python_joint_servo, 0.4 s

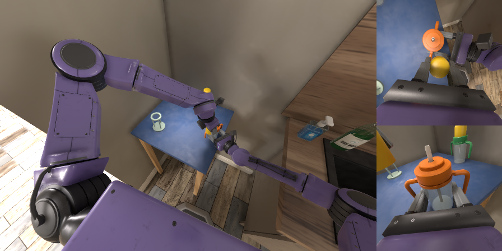R joints 67 33 75 94 -59 23 119, 564 49 45, 61 76 -24, 78 -63 0, 56. L joints 127 28 49 111 88 53 24, 501 62 149, 27 -19 -95, -58 -82 -1, 43. Torso joints 759. Base. Head 22 52. Camera 119 28 648, 57 23 -79, 37 -93 0
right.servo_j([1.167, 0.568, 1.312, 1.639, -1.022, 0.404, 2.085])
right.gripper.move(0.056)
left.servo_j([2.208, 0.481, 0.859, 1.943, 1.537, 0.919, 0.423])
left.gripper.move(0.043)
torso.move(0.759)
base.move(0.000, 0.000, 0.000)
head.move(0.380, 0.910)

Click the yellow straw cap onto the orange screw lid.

right.servo_j([1.168, 0.568, 1.311, 1.641, -1.020, 0.406, 2.083])
right.gripper.move(0.050)
left.servo_j([2.109, 0.374, 0.908, 1.666, 1.626, 0.987, 0.282])
left.gripper.move(0.035)
